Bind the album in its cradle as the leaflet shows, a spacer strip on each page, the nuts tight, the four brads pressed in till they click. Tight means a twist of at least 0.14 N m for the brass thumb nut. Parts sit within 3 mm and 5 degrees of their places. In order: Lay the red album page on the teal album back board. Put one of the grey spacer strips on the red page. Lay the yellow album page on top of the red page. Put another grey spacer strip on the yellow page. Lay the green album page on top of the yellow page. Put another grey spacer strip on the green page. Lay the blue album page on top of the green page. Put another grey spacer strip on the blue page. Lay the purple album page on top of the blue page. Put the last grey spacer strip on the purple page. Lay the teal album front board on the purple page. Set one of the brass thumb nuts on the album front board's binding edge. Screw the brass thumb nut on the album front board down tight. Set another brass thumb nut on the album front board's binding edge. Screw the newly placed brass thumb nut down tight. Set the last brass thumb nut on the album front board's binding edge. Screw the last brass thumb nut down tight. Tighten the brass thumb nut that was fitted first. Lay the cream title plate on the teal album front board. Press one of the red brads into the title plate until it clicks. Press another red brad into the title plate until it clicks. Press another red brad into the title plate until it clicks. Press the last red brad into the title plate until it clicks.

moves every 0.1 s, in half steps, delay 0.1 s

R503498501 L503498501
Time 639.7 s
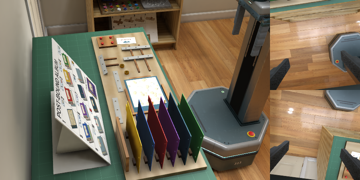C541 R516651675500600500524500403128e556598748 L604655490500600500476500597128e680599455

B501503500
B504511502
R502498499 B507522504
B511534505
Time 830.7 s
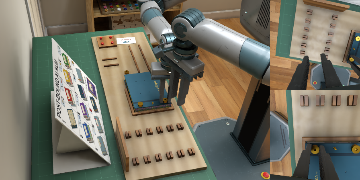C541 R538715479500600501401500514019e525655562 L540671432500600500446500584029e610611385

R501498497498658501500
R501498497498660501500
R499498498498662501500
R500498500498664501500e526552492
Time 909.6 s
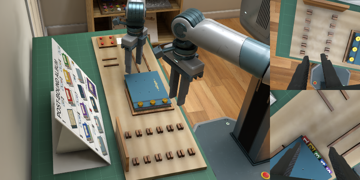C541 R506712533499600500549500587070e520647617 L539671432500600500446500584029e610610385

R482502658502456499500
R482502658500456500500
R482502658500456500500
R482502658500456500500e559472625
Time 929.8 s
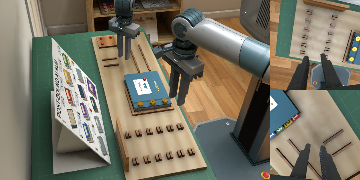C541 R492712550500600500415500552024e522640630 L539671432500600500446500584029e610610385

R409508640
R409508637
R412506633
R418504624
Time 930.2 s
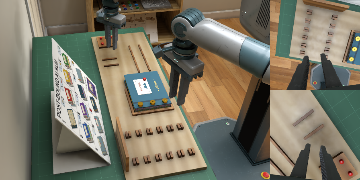C541 R477713572501600500415501552024e526639641 L539671432500600500446500584029e610610385

R433504601
R451502574
R473500542
R487498521
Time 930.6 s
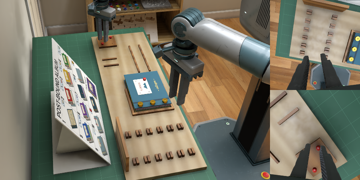C541 R468714586501600500415501552024e528638645 L539671432500600500446500584029e610610385

hold
hold
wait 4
R503498498
hold
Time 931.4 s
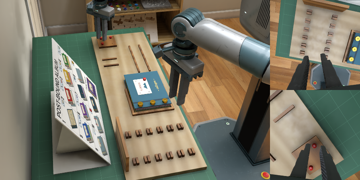C541 R467714586500600500415500553024e529638645 L539671432500600500446500584029e610610385

hold
hold
hold
R503510501
R506522501
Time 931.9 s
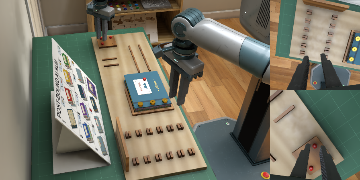C541 R467714586500600500415500552024e529638645 L539671432500600500446500584029e610610385

R506534501
R504536502
R504528502
R503516501
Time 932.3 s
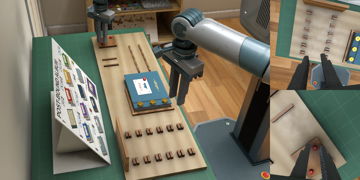C541 R468720586500600500415500552024e529641645 L539671432500600500446500584029e610610385

hold
hold
hold
R503498501500500500476
hold
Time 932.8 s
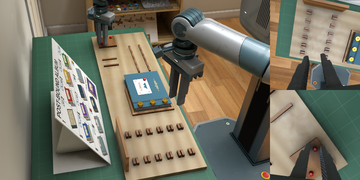C541 R468721586500600500415500552024e529641645 L539671432500600500446500584029e610610385

hold
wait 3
R502488499
R504476495
R514460474
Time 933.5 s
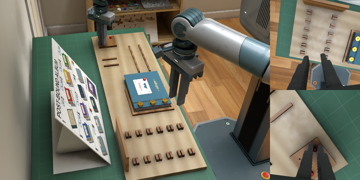C541 R468720586500600500415500552011e529641645 L539671432500600500446500584029e610610385

R529450446
R546448408e477478463
R560452379e471482447
R569460361
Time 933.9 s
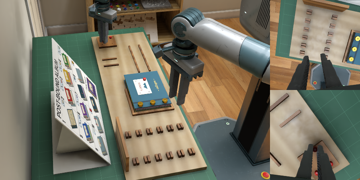C541 R472713577500600500415500553011e526638641 L539671432500600500446500584029e610610385

R575468352
R576478349
R578486348
R578494345
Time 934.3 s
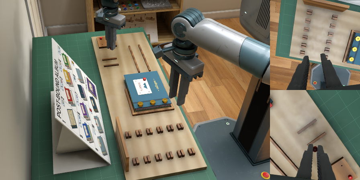C541 R483709554500600500415500553011e521638628 L539671432500600500446500584029e610610385

R578496345
R578498345
R578498345
R578498345
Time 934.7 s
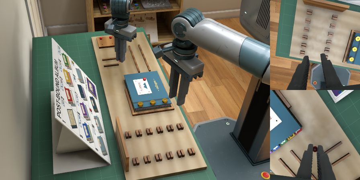C541 R495708529500600501415500553011e517640608 L539671432500600500446500584029e610610385

R578498348
R575498352
R571498359
R559498387
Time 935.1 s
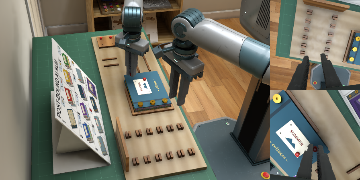C541 R507708505500600501415500553011e516641586 L539671432500600500446500584029e610610385

R545498416
R526498453
R514498478
hold
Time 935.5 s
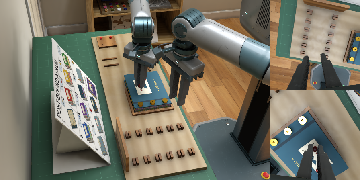C541 R513708491500600501415500553011e517642576 L540671432500600500446500584029e610610385

hold
hold
hold
hold
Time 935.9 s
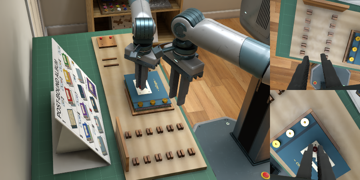C541 R514708491500600500415500553011e517642576 L539671432500600500446500584029e610610385

hold
R501498504
R500498507
hold
R501498504
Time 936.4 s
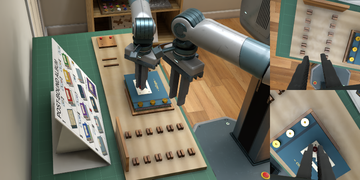C541 R514708491500600500415500552011e517642576 L539671432500600500446500584029e610610385

hold
hold
R501506502
R501514502
R501524502
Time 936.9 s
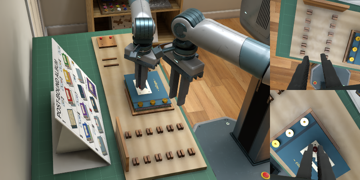C541 R513709491500600500415500553011e517642576 L539671432500600500446500584029e610610385

R501530502
R499528503
R499522503
R501516502
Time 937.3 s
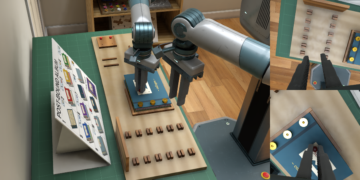C541 R513714491500600500415500552011e518645576 L539671432500600500446500584029e610610385

R501514502
R501514502
R501514502
R501516502
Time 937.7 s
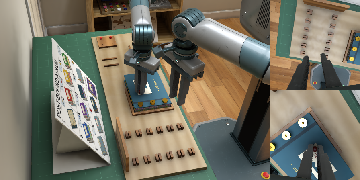C541 R513715491500600500415500552011e518645576 L540670432500600500446500584029e610610385

hold
R501516502
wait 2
R501510502
R501506502
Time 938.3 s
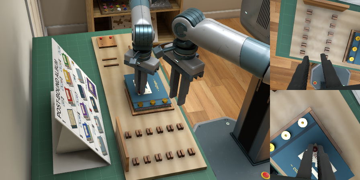C541 R513715491500600500415500552011e518646576 L540671432500600500446500584029e610610385

R501500502
R501494502
R501492502
hold
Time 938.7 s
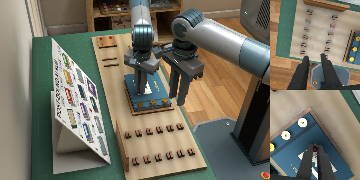C541 R513715491501600500415500552011e518645576 L539671432500600500446500584029e610610385

hold
hold
R502496503
R502498503498500501510
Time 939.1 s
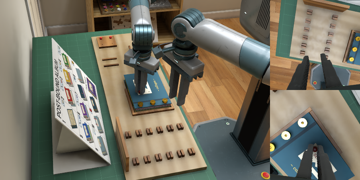C541 R513715491500600500415500552011e518645576 L539671432500600500446500584029e610610385

R502500503500500500509
hold
hold
R501498502
R501486504
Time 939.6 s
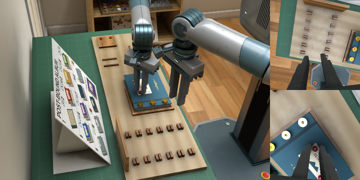C541 R513715491500600500415500552020e518645576 L539671432500600500446500584029e610610385

R497472514500500500504
R487466548
R474470586
R460482626
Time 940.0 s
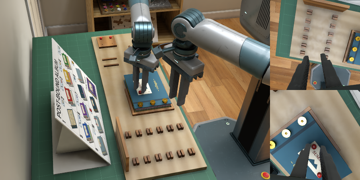C541 R512712494500600500415500552024e517643581 L540671432500600500446500584029e610610385

R451492652
R447500667
R446504673500500500500e510488656
R446506673
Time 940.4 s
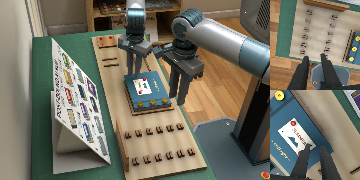C541 R504710517500600500415500552024e516642605 L539671432500600500446500584029e610610385

R444506674
R445506675
R445506675
R445506675
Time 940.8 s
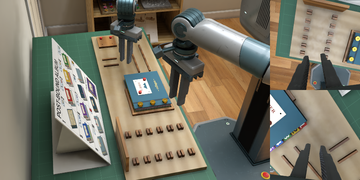C541 R495712545500600500415500552024e522640629 L539671432500600500446500584029e610610385

R445506675
R444504674
R444504674
R446504670
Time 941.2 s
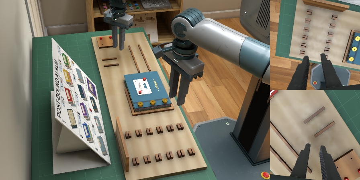C541 R486713572500600500415500552024e530638648 L539671432500600500446500584029e610610385

R448506661e544484572
R459504632
R470502598
R483500557
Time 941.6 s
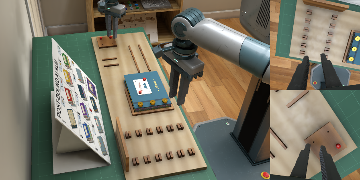C541 R478714596500600499415501552024e537636659 L539671432500600500446500584029e610610385

hold
hold
hold
hold
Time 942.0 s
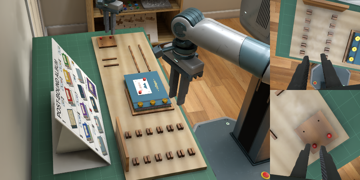C541 R476714601500600500415500552024e538636660 L539671432500600500446500584029e610610385

hold
hold
R503496498
hold
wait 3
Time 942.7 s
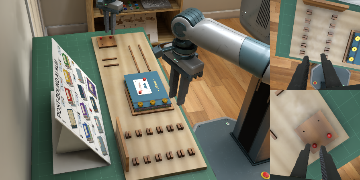C541 R477714601500600500415500553024e538636660 L539671432500600500446500584029e610610385

R503510498
R504524499
R506536501
R504538502
R503528501
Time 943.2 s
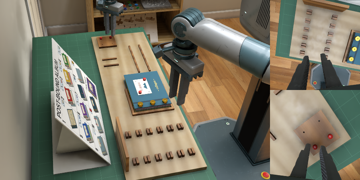C541 R477718601500600500415500553024e538638660 L539671432500600500446500584029e610610385

R503516501
hold
hold
hold
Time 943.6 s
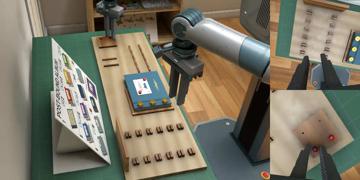C541 R477721601500600500415500553024e538638660 L539671432500600500446500584029e610610385

R502498499500500500476
hold
hold
hold
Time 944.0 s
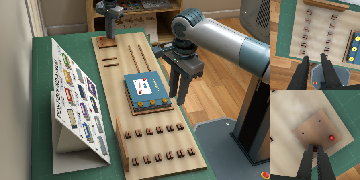C541 R477721601500600500415500553011e538639659 L539671432500600500446500584029e610610385

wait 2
R503486501
R504472495
R513456469
R525446437
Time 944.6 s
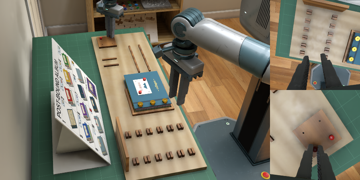C541 R477718600500600500415500553011e538637660 L539671432500600500446500584029e610610385

R540444395
R548448365
R556460345e445498416
R560470336e443498406
